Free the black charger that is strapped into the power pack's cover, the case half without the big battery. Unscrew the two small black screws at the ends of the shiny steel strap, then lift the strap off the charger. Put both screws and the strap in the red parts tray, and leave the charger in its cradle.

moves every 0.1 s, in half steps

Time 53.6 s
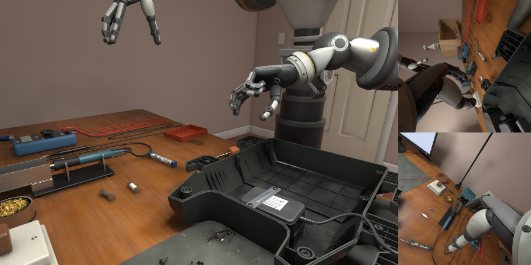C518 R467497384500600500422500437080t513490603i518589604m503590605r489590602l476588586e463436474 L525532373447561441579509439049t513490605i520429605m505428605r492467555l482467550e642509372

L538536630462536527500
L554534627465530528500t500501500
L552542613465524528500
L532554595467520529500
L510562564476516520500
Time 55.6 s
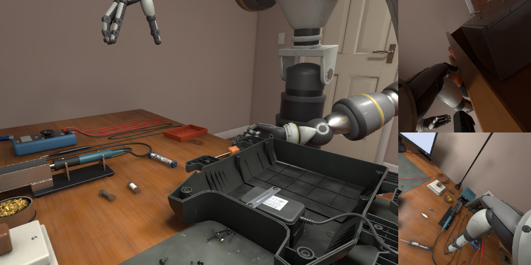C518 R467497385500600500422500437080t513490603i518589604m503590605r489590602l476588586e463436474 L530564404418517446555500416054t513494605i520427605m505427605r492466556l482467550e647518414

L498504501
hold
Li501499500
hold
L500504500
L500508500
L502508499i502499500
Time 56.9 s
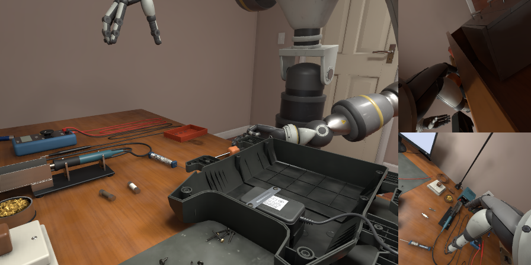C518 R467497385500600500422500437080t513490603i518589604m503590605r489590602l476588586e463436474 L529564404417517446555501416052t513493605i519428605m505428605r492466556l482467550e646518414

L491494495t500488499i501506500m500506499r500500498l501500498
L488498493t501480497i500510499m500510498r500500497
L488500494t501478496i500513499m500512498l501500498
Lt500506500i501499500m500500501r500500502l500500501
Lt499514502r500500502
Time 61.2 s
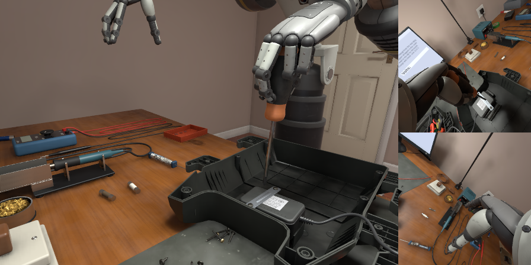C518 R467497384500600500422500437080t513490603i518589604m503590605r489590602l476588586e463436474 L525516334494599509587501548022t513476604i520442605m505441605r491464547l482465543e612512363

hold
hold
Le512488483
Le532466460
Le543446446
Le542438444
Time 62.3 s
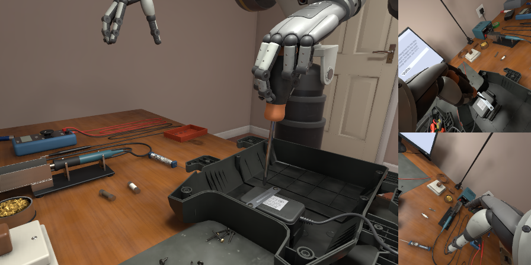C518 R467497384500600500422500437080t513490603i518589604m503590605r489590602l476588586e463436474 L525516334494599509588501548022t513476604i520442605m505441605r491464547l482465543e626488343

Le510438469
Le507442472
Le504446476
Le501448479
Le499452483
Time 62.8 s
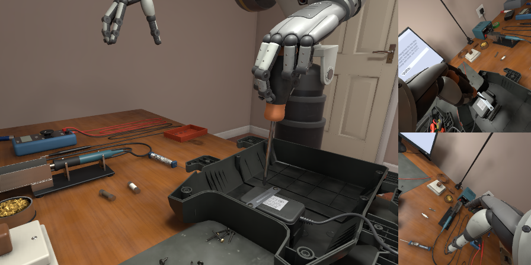C518 R467497384500600500422500437080t513490603i518589604m503590605r489590602l476588586e463436474 L525516334494599509588501548022t513476604i520442605m505441605r491464547l482465543e628473336

Le498456486
Le496458487
Le495460489
Le495462489
Le493464490
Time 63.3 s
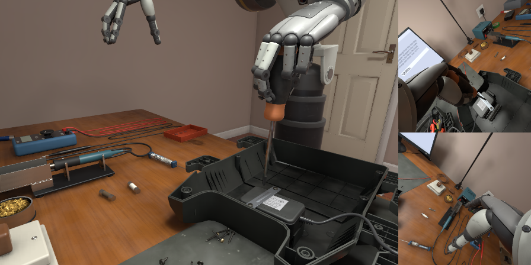C518 R467497384500600500422500437080t513490603i518589604m503590605r489590602l476588586e463436474 L525515334494599509587501548022t513476604i520442605m505441605r491464547l482465543e627461333

hold
hold
hold
hold
L500500500t504480493i498511498
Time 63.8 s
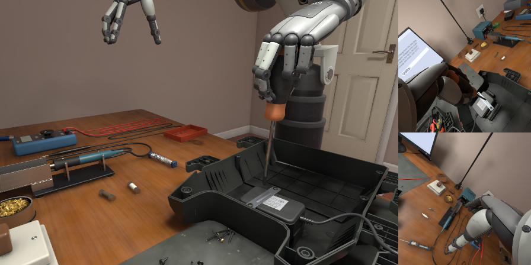C518 R467497385500600500422500437080t513490603i518589604m503590605r489590602l476588586e463436474 L525516334494599509588501548022t513476604i520442605m505441605r491464547l482465543e626459332

L500500500499506498500e497492499
L500500500500532496500e496482497
L497500499499560494500
L499502498499572494500
L502502499498574496500
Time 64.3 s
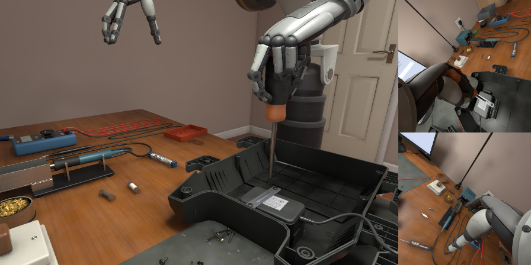C518 R467497385500600500422500437080t513490603i518589604m503590605r489590602l476588586e463436474 L526516334502600509599497514022t515476604i520442606m505441605r491464547l482465543e625456331

L504500500500574500500t501479493i498511497
L507498501500578500500
L509502500500584500500
L507502501500588500500
L507502501500594500500t500480493e440510495
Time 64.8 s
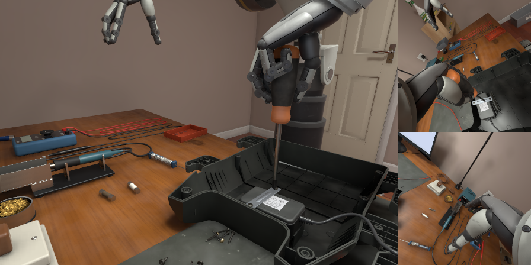C518 R467497384500600500422500437080t513490603i518589604m503590605r489590602l476588586e463436474 L527516334508600506586497450022t514476604i519441606m505441605r491464547l482465543e617459330

L507500501500580500500
L504500500501542502500
hold
hold
hold
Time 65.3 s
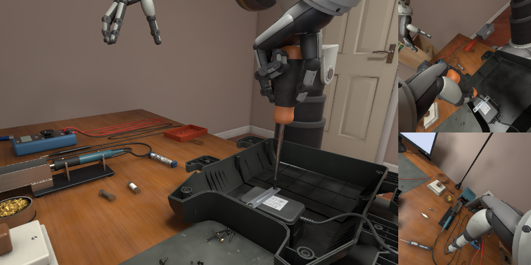C518 R467497384500600500422500437080t513490603i518589604m503590605r489590602l476588586e463436474 L529517334508600503556498417022t513476604i519441606m505441605r491464547l482465543e609460330

L504502513499500498500
L512502525
L511504519
L505504506
L500506500
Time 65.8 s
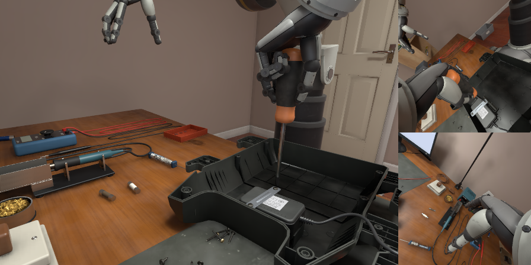C518 R467497385500600500422500437080t513490603i518589604m503590605r489590602l476588586e463435474 L530517337509600502556497417022t513476604i519441606m505441605r491464547l482465543e612460330

L499506498t500480493m501509497
L502512499
L504516500
L505524502
L506532499
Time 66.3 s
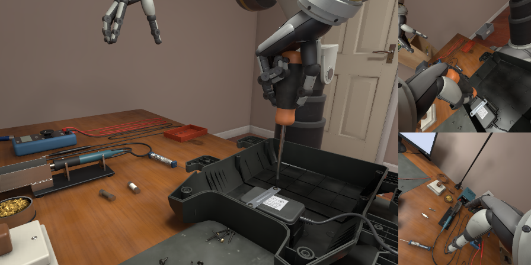C518 R467497385500600500422500437080t513490603i518589604m503590605r489590602l476588586e463435474 L531519338508600502556497417021t513476604i519442605m506441605r491464547l482465543e612461330

L508538498t502480493i500510497m499509497
L508542498
L508540498
hold
hold
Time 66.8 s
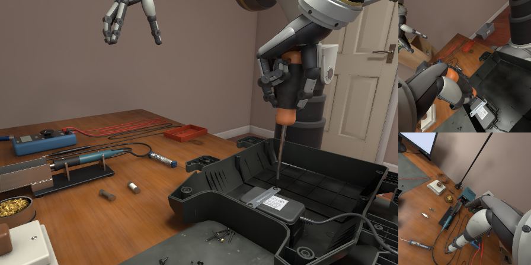C518 R468497385500600500422500437080t513490603i518589604m503590605r489590602l476588586e463436474 L531520338507600502556498417020t514476604i520444605m505443604r491464547l482465543e612461330

hold
L507544497
L507548497
L508548498
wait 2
L509548496
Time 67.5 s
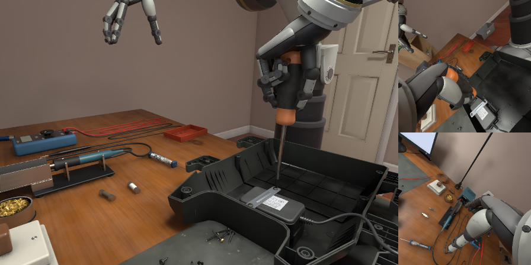C518 R468497385500600500422500437080t513490603i518589604m503590605r489590602l476588586e463436474 L531520338507600502556498417020t514476604i520444604m505443603r491464547l482465543e612461330

L509548496500494496500
L507548497500460496500
L506548499500426496500e553496504
L508548498503414496500e556492506
L506548499503414496500e548494508
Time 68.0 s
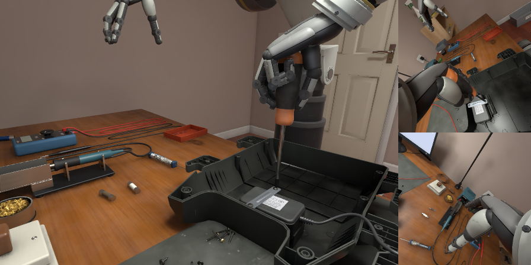C518 R468496385500600500422500437080t513490603i518589604m503590605r489590602l476588586e463436474 L530520338505600506590498456020t513476604i520445604m505443604r491464547l482465543e621459331

L506548499502420495500
L506548499503426496500
L506548499503430496500
L508548498502430495500
L508548498502428495500
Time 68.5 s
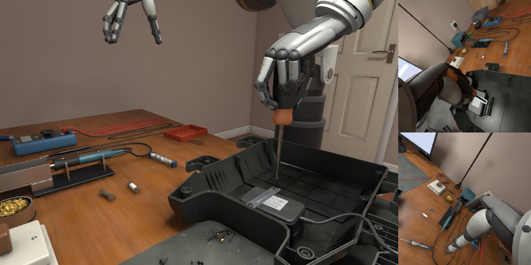C518 R468496385500600500422500437080t513490603i518589604m503590605r489590602l476588586e463436474 L529520338499600508598499521020t512477604i520445604m505443604r491464547l482465543e628457332

L508548498503424496500
L507548497503414496500
L506548495502404495500
L505548496502402495500
L506548495503402496500
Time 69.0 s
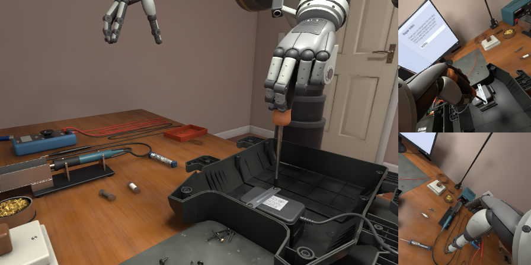C518 R468496385500600500422500437080t513490603i518589604m503590605r489590602l476588586e463436474 L528520337492599506552499585020t512477604i520445604m505444604r491464547l482465543e621464332

L507548497505400496500
L507548497504400494500e422552508
L507548497502402495500e421548511
L508548498502402495500e425550518
L508548498504402494500e428544521
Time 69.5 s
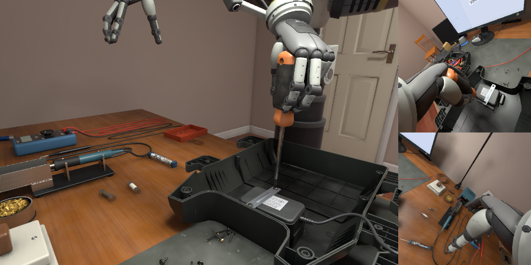C518 R468496385500600500422500437080t513490603i518589604m503590605r489590602l476588586e463436474 L528520335488599499465496594020t512477604i520446604m505444603r491464547l482465543e603474333

L507548501504404494500e426498507
L507548501502404495500e429460494
L506546499502414495500e441462497
L506546499502450495500e469488504
L506546499503482496500
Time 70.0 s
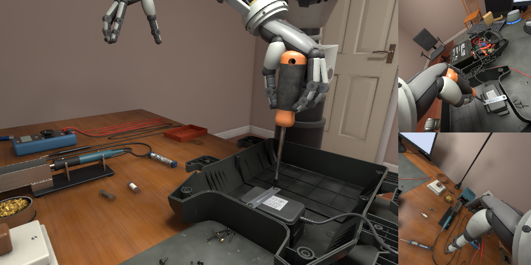C518 R468496385500600500422500437080t513490603i518589604m503590605r489590602l476588586e463436474 L529520335491599493415496552020t512477604i520446604m505444603r491464547l482465543e588466333

L505546502
hold
L502540504500498496500
L499518503499494498500e488490499
L498514501499494498500e489484496
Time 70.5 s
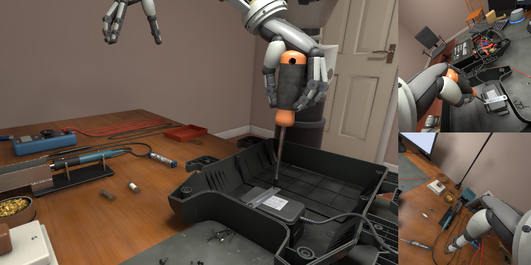C518 R468497385500600500422500437080t513490603i518589604m503590605r489590602l476588586e463436474 L529519335491599493413496550020t512477604i520445604m505444604r491464547l482465543e587464333

L499514498e494494501
hold
hold
hold
L500512500
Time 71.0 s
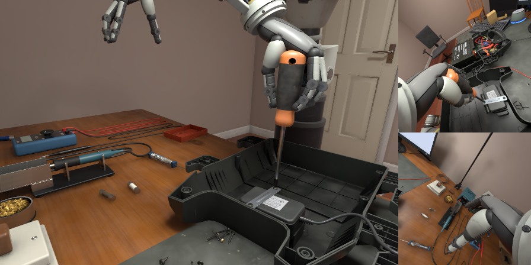C518 R467496385500600500422500437080t513490603i518589604m503590605r489590602l476588586e463435474 L529519335491599492413496549020t512477604i520445604m505444604r491464547l482465543e586463332

L500508500
L502508499
L503508496
L503510496
L502512499
L502514499
L502518499
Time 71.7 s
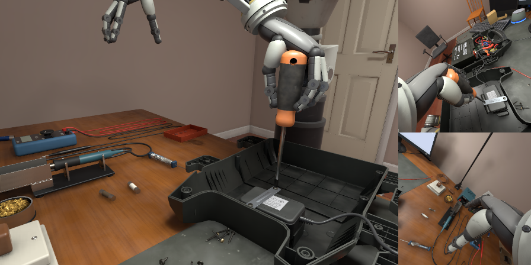C518 R467496385500600500422500437080t513490603i518589604m503590605r489590602l476588586e463435474 L529519335491599492413496549020t513477604i520445604m505444604r491464547l482465543e587463332

L504526498
L504534500
L507544501
L509556500501498497500
L508558498501492497500e504544509
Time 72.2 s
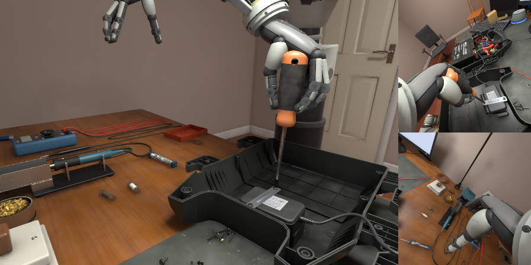C518 R468496385500600500422500437080t513490603i518589604m503590605r489590602l476588586e463435474 L530520335490599491413496549019t513478604i520446604m505445603r491464547l482465543e587463333

hold
hold
hold
hold
L497532499501510493500e489500501
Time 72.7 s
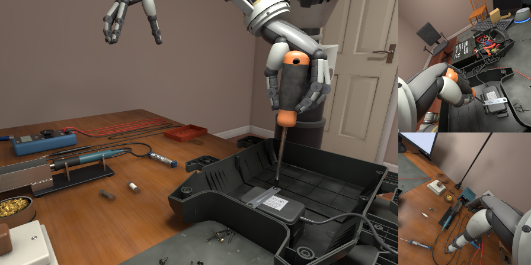C518 R468497385500600500422500437080t513490603i518589604m503590605r489590602l476588586e463436474 L530520335490599491411495546019t512478604i520447604m505445603r491464547l482465543e588466333

L488510499501520493500e483476497
L488506499499530494500e488462494
L497504499499542498500e504464494
L502504499500570500500
L498506496503598501500e554472488
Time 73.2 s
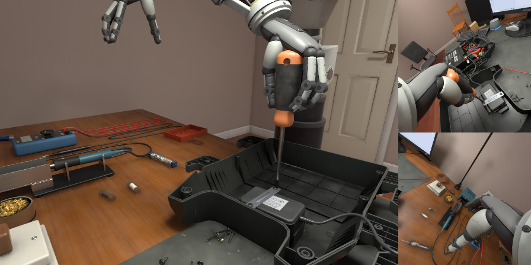C518 R467496385500600500422500437080t513490603i518589604m503590605r489590602l476588586e463436474 L528519335490599495434497575020t513477604i520445604m505444604r491464547l482465543e589458331

L496506497503612501500
L497506499503614501500
L497502499503614501500
L497502499501614502500
L497502499501614502500e584480504
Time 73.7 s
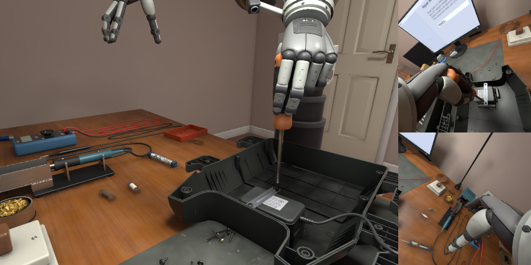C518 R467496385500600500422500437080t513490603i518589604m503590605r489590602l476588586e463436474 L527520334491599508522494597020t513477604i520445604m505443604r491464547l482465543e611453329

L497502499503610501500
L497500499504596503500
L497500499504580503500
L497502499503572501500e507482501
L497502499501568502500
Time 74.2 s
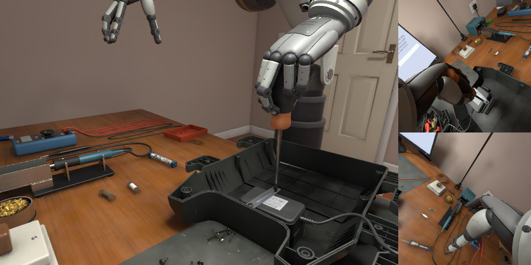C518 R467496384500600500422500437080t513490603i518589604m503590605r489590602l476588586e463436474 L527520335501599514592493538020t513477604i520445604m505443604r491464547l482465543e622448330

L497502499501564502500
L498502501501562502500
L498502501503562501500
L498500501503568501500e479528499
L498500501503574501500e475546499
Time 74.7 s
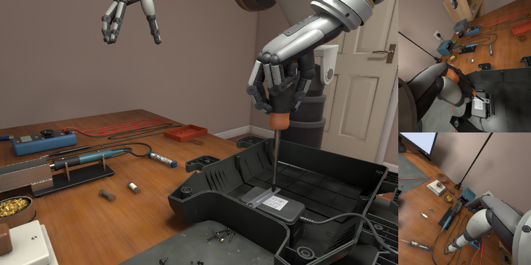C518 R467496385500600500422500437080t513490603i518589604m503590605r489590602l476588586e463435474 L527520335508599512598495479020t513477604i520445604m505443604r491464547l482465543e618449329

L501502502503578501500
L500502500501592502500
L498500501501598502500
L499500503503566501500
L500500500
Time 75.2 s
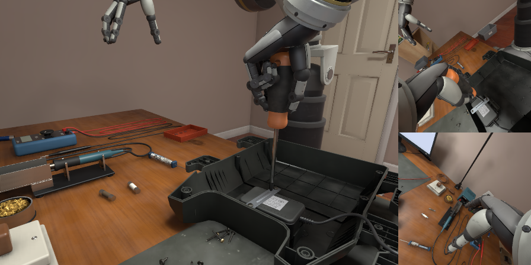C518 R467497384500600500422500437080t513490603i518589604m503590605r489590602l476588586e463436474 L527520335514599506557497418020t513477604i520445604m505443604r491464547l482465543e604457329

hold
hold
Lt501480493i499508498m500508497
hold
L500502500
hold
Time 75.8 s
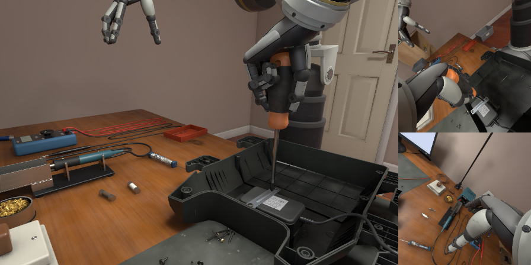C518 R467497385500600500422500437080t513490603i518589604m503590605r489590602l476588586e463436474 L527520334514599506556497417020t513477604i520445605m505443604r491464547l482465543e604457329

L500502500
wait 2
L504496500498502501500
L509490500
L508490498499502503500
hold
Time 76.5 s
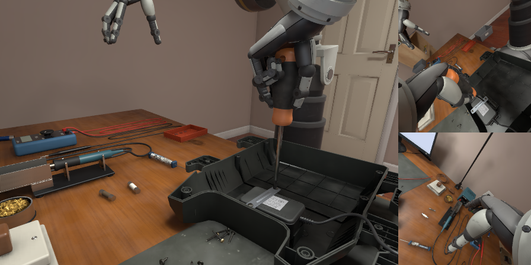C518 R467497385500600500422500437080t513490603i518589604m503590605r489590602l476588586e463436474 L528518334513599505555497417020t513477604i520445605m505443604r491464547l482465543e606456329

L500500500500500500500
hold
L499500503
L505500511
L509500518
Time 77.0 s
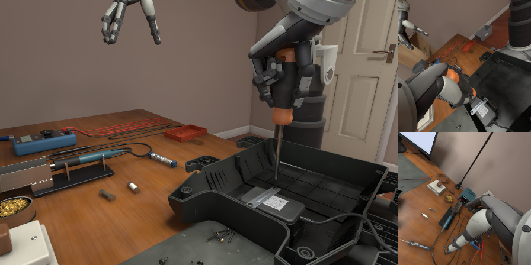C518 R467497384500600500422500437080t513490603i518589604m503590605r489590602l476588586e463436474 L529519336513599505555496417020t513477604i520445605m505443604r491464547l482465543e606456329

L506502513
hold
L500504500
L500508500
L503512501
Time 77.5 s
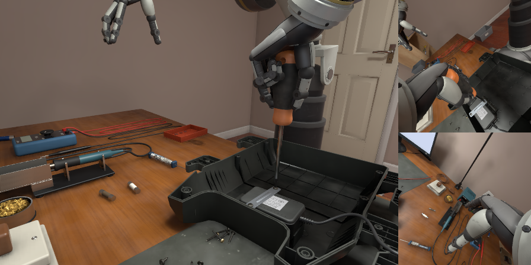C518 R467497385500600500422500437080t513490603i518589604m503590605r489590602l476588586e463436474 L529519337513599505555497417020t513477604i520445605m505444604r491464547l482465543e607456329

L504520500
L508532498
L511542499501494497500t502479492i499507498m500507498
L510546498501460497500e530506503
L510548498501426497500e555500505
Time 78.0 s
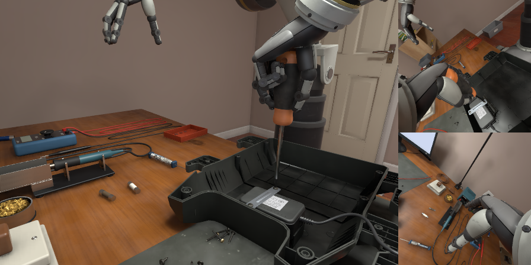C518 R468497385500600500422500437080t513490603i518589604m503590605r489590602l476588586e463436474 L529520337510599507571497429019t512477604i520446604m506444603r491464547l482465543e610456329

L512548497501412497500e564498505
L510548498501412497500e558496506
L508548498503420496500
L511548499503432496500
L511548499504438498500
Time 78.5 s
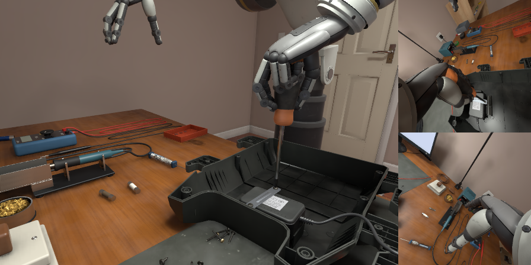C518 R468497385500600500422500437080t513490603i518589604m503590605r489590602l476588586e463436474 L529520337503599512600498494019t513478604i520447604m506445603r491464547l482465543e623452330

L511548499503438496500
L512548501503436496500
L512548501503436496500
L513548498503430496500
L510548498503420496500
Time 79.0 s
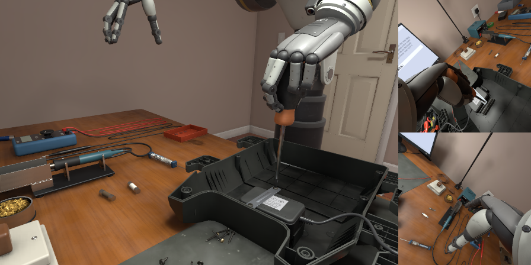C518 R468497385500600500422500437080t513490603i518589604m503590605r489590602l476588586e463436474 L529520337494599512586499552019t512478604i520447604m506445603r491464547l482465543e627454331

L510548498501412497500
L508548498501408497500
L508548498503404496500
L508548498503402496500e428544497
L508548498503404496500e420542500
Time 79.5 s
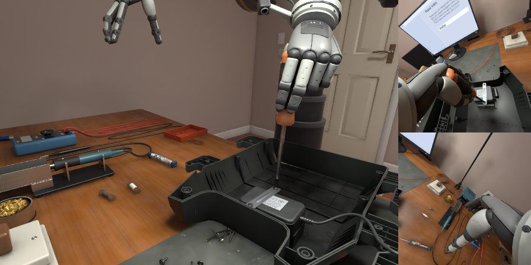C518 R468496385500600500422500437080t513490603i518589604m503590605r489590602l476588586e463436474 L529520336486599506526498596019t512478604i520447604m506445603r491464547l482465543e615461330

L509548500503404496500e421546507
L507548501502404495500e419550512
L507548501502404495500e422550517
L505548502500424496500
L505548502500462496500
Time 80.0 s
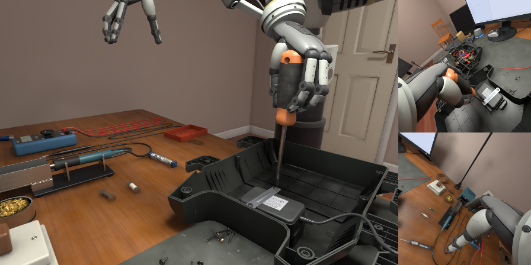C518 R468496385500600500422500437080t513490603i518589604m503590605r489590602l476588586e463436474 L530520336485599494445497583019t512478604i520447604m506445603r491464547l482465543e598469332

hold
hold
hold
L500522496503494496500
L497500493505490497500
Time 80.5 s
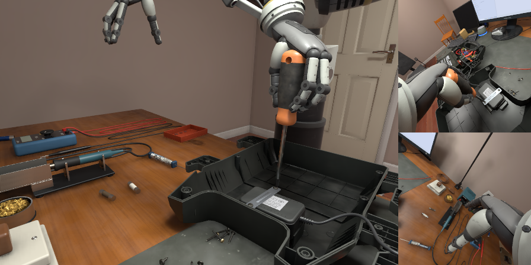C518 R468497385500600500422500437080t513490603i518589604m503590605r489590602l476588586e463436474 L530520336486599495442496581020t512478604i520446604m506445604r491464547l482465543e597470332

L495496494504492498500
L497496499499504498500
L500496500497542499500
L498500496500582500500e557466489
L497502495500602500500
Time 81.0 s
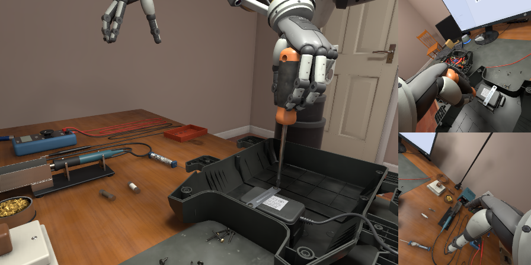C518 R467496384500600500422500437080t513490603i518589604m503590605r489590602l476588586e463435474 L529519335486599501477496597020t513477604i520445605m506444604r491464547l482465543e602466331

L496502497500608500500
L496502500500608500500
L495502498502608499500e576466501
L495500498502608499500t502479493
L495500498501604502500e549468505
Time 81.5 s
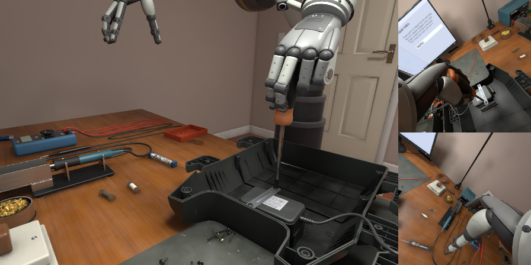C518 R467496384500600500422500437080t513490603i518589604m503590605r489590602l476588586e463436474 L528519335495599512570495571020t513477604i520445605m506444604r491464547l482465543e622458331

L497500499501592502500
L497500499500580500500
L497502499502574499500
L496500497503572501500
L497500499501572502500
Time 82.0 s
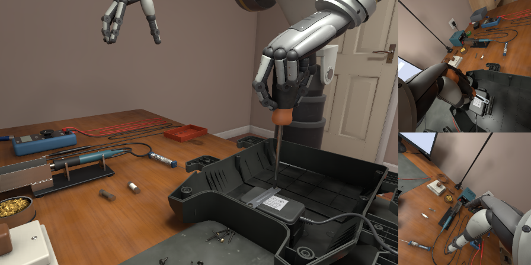C518 R467496384500600500422500437080t513490603i518589604m503590605r489590602l476588586e463436474 L528519335504599514600495506020t513477604i520445605m506443604r491464547l482465543e625454331

L498500501500574500500
L498502501500578500500
L498502501500584500500e454528496
L499502503500592500500
L499502503500600500500
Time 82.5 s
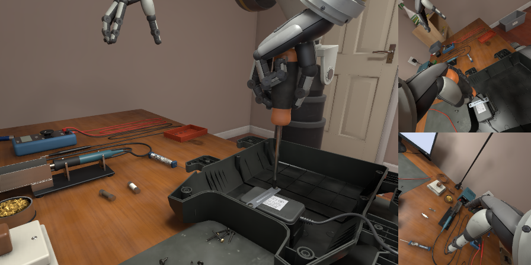C518 R467497384500600500422500437080t513490603i518589604m503590605r489590602l476588586e463436474 L528519335512599507575495434020t513477604i520445605m506443604r491464547l482465543e614458330

L498500501500578500500
L500500500500536500500
hold
hold
L501502502499500498500
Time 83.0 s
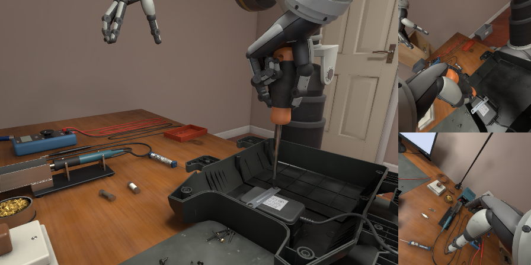C518 R467496385500600500422500437080t513490603i518589604m503590605r489590602l476588586e463436474 L528519335514599503555495417020t513477604i520445605m506443604r491464547l482465543e606460330

L506502508t501480493m499508497
L511500515
L510502511
L504504503
L500506500
